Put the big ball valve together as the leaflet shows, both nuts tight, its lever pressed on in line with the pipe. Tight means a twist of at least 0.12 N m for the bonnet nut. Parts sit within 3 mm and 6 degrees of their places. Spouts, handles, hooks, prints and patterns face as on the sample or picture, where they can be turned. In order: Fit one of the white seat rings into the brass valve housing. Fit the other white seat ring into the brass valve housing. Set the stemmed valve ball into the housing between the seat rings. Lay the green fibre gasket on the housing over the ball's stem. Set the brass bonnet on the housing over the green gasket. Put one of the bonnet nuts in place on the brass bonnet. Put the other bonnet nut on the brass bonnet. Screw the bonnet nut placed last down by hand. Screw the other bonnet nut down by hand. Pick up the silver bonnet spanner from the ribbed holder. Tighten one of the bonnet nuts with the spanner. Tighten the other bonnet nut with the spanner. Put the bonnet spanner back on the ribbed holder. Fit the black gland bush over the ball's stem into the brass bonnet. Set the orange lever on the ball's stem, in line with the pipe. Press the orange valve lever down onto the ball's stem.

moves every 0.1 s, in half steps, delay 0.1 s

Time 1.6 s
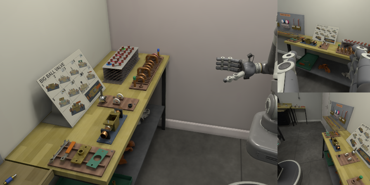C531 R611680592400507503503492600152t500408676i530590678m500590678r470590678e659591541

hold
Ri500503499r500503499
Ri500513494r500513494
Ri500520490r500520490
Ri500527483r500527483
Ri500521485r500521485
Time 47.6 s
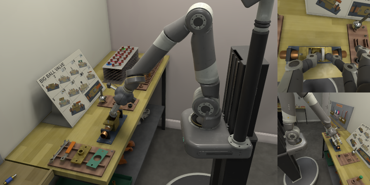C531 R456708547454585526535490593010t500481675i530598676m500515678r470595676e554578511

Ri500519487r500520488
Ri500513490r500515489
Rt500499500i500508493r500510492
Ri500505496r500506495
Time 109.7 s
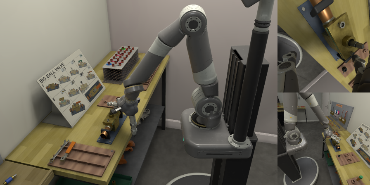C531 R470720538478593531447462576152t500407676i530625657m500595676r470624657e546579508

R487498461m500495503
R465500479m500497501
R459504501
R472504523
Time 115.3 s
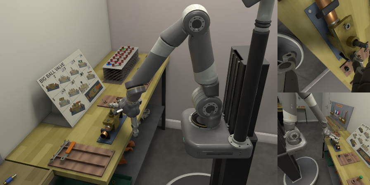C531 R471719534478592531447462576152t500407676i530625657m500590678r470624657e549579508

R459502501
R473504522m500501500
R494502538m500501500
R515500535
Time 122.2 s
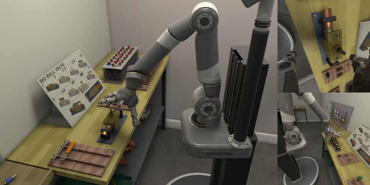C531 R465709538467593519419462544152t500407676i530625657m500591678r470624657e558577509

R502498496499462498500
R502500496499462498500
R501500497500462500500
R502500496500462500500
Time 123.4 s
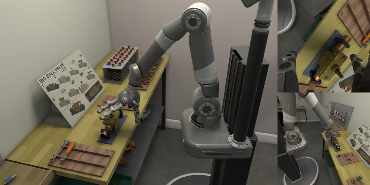C531 R466715535465593487413463467152t500407676i530625657m500591678r470624657e551578513

R504520502
R499516514
R491508533
R497502543
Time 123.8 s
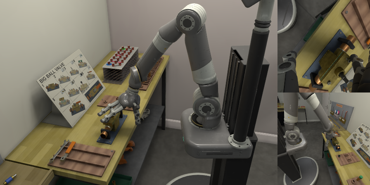C531 R466719537465593486413463466152t500407676i530625657m500593677r470624657e546580514

R517500541m500496502
R534498520m500493503
R540498489
R525500467m500495501
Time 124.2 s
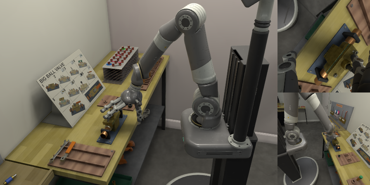C531 R470719543465593487413462467152t500407676i530625657m500593677r470624657e546580516

R504502454m500494502
R479506464502498499500
R464506489
R464504514
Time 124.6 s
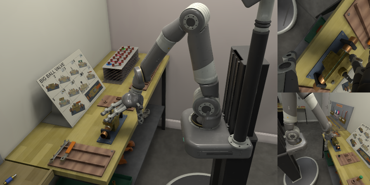C531 R469719536464593487414462467152t500407676i530625657m500588679r470624657e549579514

R476502530
R494500542m500499501
R518498540m500495502
R534498520m500492503
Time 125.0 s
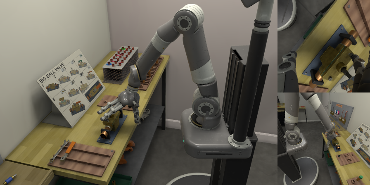C531 R466719542465593487414462466152t500407676i530625657m500595676r470624657e544580516

R541500490
R527500466m500494502
R503502450m500496502
R478502466m500499501
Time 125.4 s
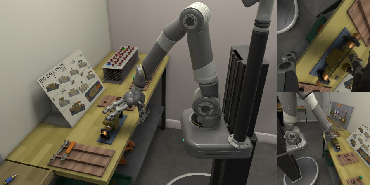C531 R472719539464593487413462467152t500407676i530625657m500586679r470624657e550579515

R463504491m500502500
R464504514m500502499
R476504530m500503499
R494502542
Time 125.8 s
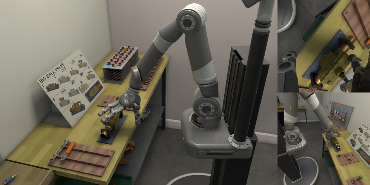C531 R466719537465593486414462465152t500407676i530625657m500591678r470624657e546580515

R519498542m500497501
R534498520m500494502
R541500490m500493503
R526500469m500494502
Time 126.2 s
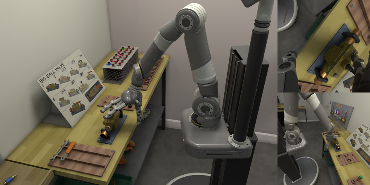C531 R470719543465593487414462467152t500407676i530625657m500592677r470624657e546580516

R503502457m500495502
R479504468
R465506490
R464504514m500501500
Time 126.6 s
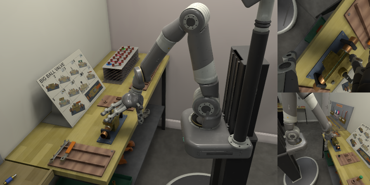C531 R469719536465593487414462467152t500407676i530625657m500588679r470624657e549579514

R477502532
R494502542
R518498540
R534498520m500494502
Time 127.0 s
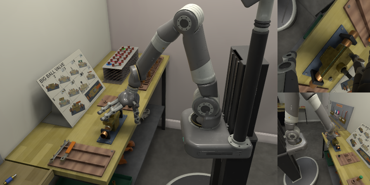C531 R466720542465593487414462466152t500407676i530625657m500595676r470624657e544580516

R541498490m500493503
R528500468
R502502455m500495502
R478504469
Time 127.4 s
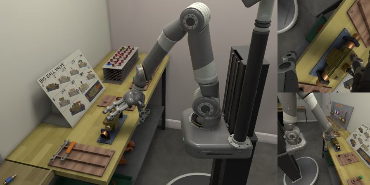C531 R472719539464592487414462467152t500407676i530625657m500591678r470624657e550579515

R464504493m500497501
R467502514m500501500
R474504531
R493502541
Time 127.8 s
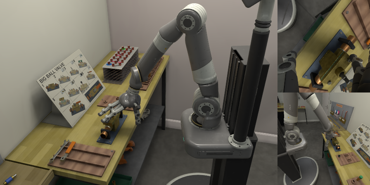C531 R466719537465593486414462465152t500407676i530625657m500592678r470624657e546580515

R520498539m500497501
R534498520m500495502
R539500491m500493502
R526500469m500494502
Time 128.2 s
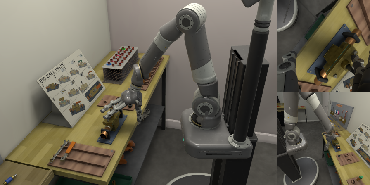C531 R470719543465593487414462467152t500407676i530625657m500593677r470624657e546580516

R503500457m500495501
R479504468
R463506491m500498501
R464502514m500501500
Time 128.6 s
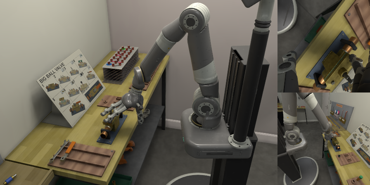C531 R469719536465593487414462467152t500407676i530625657m500587678r470624657e549579514

R477502532m500502500
R496502541m500501500
R518498540
R534498520m500495503
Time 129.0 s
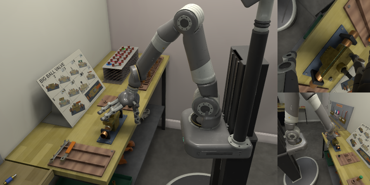C531 R466720542465593487414462466152t500407676i530625657m500595676r470624657e544580516

R539498491m500494503
R526500469m500495502
R500502456
R478504469
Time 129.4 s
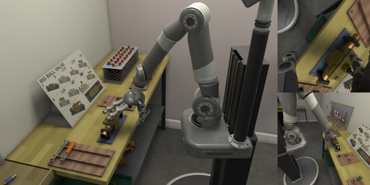C531 R472719539464593487414462467152t500407676i530625657m500590678r470624657e550579515

R466504492m500498501
R467502514m500501500
R477502532
R495500540m500499500
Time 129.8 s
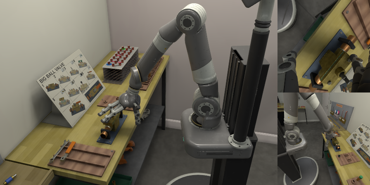C531 R466720537465593487414462466152t500407676i530625657m500592678r470624657e546580515

R517498538
R525498527
R516500512m500494502
Rm500498501
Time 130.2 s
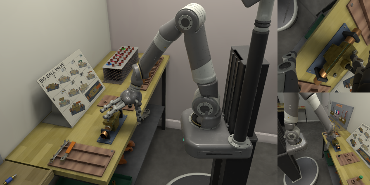C531 R469719544465593487414462467152t500407676i530625657m500591678r470624657e546580517

Rm500501500
hold
R508500493
R523500480
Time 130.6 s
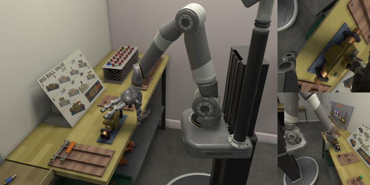C531 R469719544465593487414462467152t500407676i530625657m500591678r470624657e546580517

R522498466
R504500451
R478504466
R464504493
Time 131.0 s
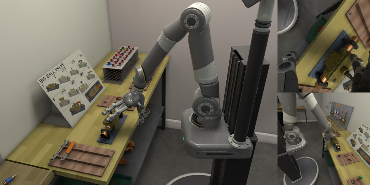C531 R471719536465593487413462467152t500407676i530625657m500591678r470624657e550579515

R467502514
R477500529
R497500539
R519498537m500497501
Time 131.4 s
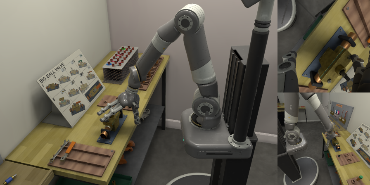C531 R465720540465593487414463466152t500407676i530625657m500594677r470624657e545580516

R533498518m500495502
R537498488m500494502
R525500467m500497501
R503502457
